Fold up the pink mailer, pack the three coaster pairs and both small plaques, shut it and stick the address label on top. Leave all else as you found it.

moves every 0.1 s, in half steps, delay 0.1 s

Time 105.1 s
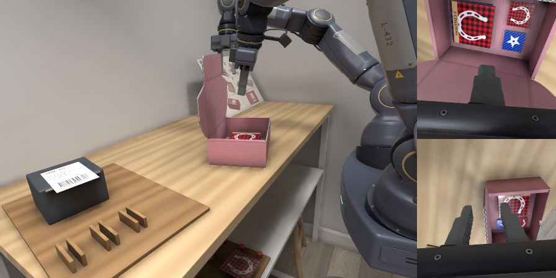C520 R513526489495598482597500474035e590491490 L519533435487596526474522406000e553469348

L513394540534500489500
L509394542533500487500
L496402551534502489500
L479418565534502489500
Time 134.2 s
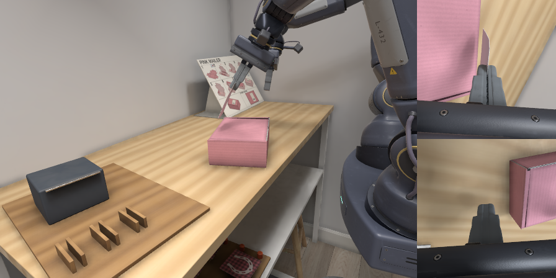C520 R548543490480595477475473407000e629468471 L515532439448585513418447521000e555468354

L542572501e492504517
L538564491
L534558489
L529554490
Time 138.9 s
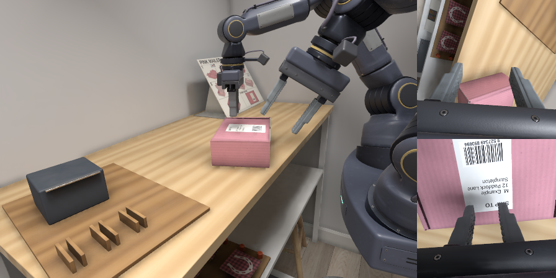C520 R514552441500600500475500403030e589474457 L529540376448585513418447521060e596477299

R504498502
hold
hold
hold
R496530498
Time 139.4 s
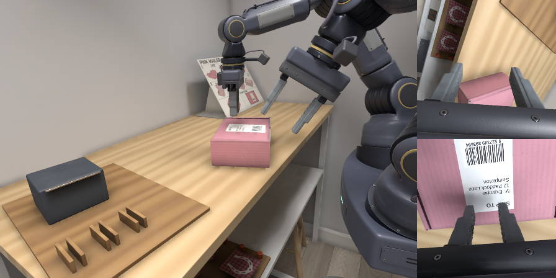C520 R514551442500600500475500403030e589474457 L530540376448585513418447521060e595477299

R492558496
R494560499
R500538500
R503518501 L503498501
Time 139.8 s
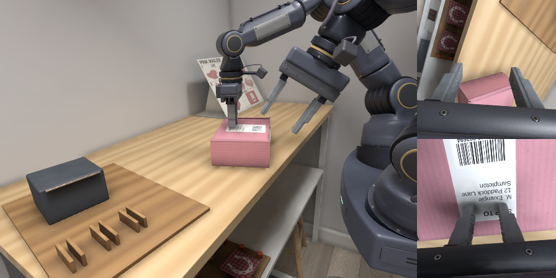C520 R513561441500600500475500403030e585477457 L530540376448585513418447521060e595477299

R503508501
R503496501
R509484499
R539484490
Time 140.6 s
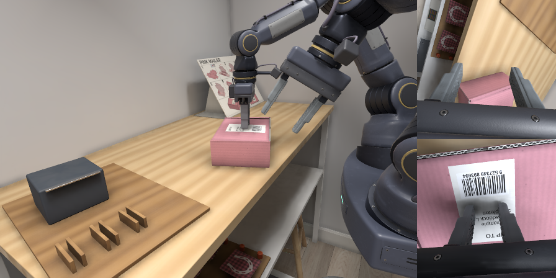C520 R522562439500600500476500403030e592473458 L530540376448585514418447521060e595477299

R501508502
R501496502
R507484500
R536484492
R564496483
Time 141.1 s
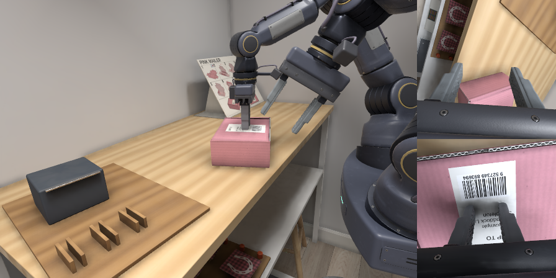C520 R522561439500600500475500403030e593472458 L529540376448585513418447521060e595477300

R556512486
R523522494
R503518501
R501508502
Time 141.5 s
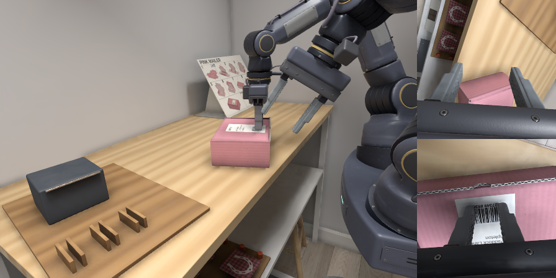C520 R531562436499600500475500403030e599470458 L530540376448585514418447521060e595477300

R501496502
R501484502
R501482502
hold
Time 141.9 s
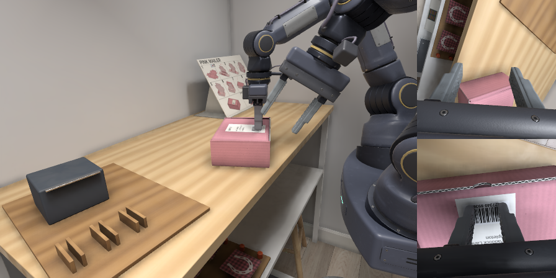C520 R531560437500600500475500403030e600469458 L530540376448585513418447521060e595477300

hold
hold
R512464506
R521432517500500500530
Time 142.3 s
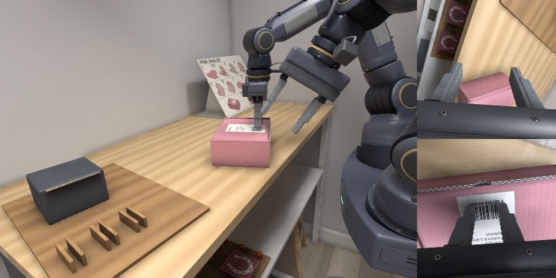C520 R531560437500600500475500403030e600469458 L530540376448585513418447521060e595477300

R530426537
R537442557
R540462569
R542474575
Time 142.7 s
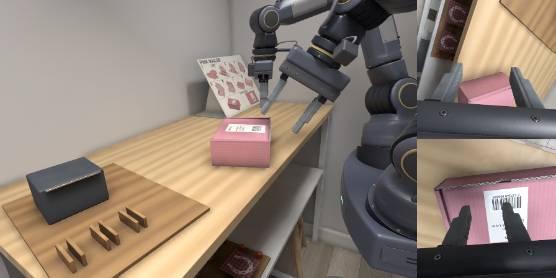C520 R539545448500600500476500403054e613467463 L530540376448585514418447521060e595477300

R543478580
R541480581
R541480581
R541480581
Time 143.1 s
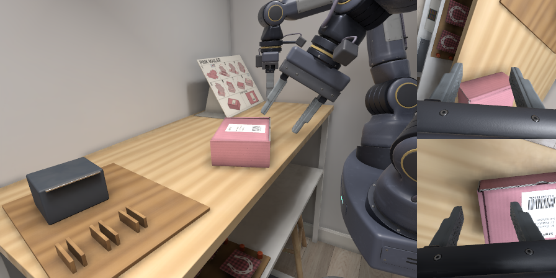C520 R547541464500600500476500403060e623466466 L530540376448585514418447521060e595477300

R540478579
R542478578
R540478579
R538480576
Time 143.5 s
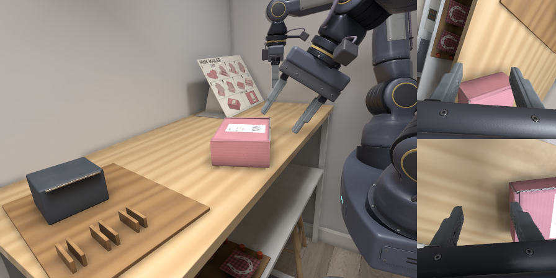C520 R554537479500600500476500403060e629466467 L530540376448585513418447521060e595477300

R525488546
R511496516
hold
hold
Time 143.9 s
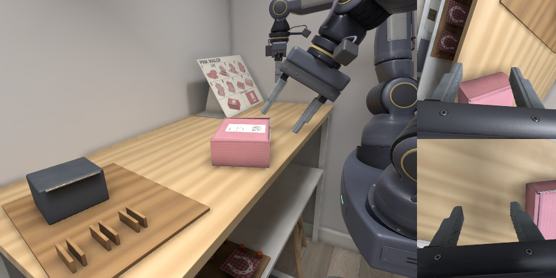C520 R558535488500600500475500403060e633466467 L530540376448585513418447521060e595477300

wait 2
R501498497
hold
R499500498
R499500498
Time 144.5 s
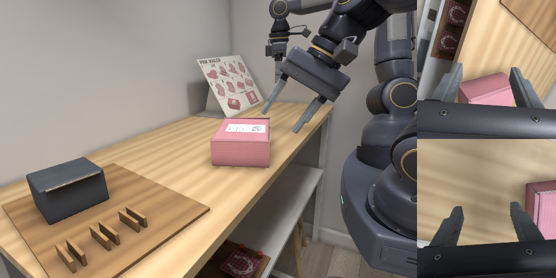C520 R558535487500600500476500403060e633466467 L530540376448585513418447521060e595477300

hold
hold
hold
hold
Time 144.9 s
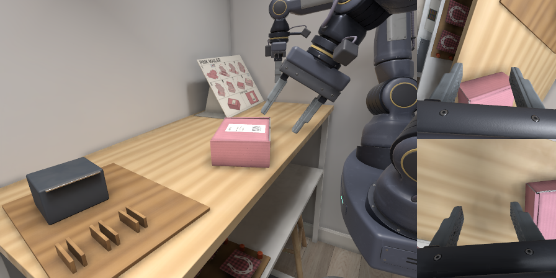C520 R558535487500600500475500403060e633466467 L530540376448585513418447521060e595477300

hold
hold
hold
hold
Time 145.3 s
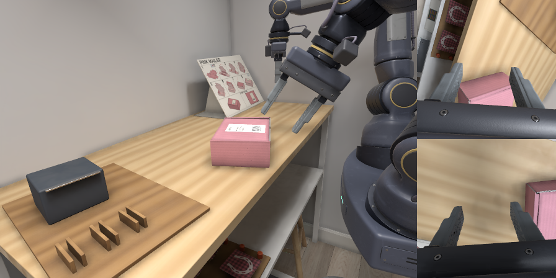C520 R558535487500600500475500403060e633466467 L530540376448585513418447521060e595477300

done
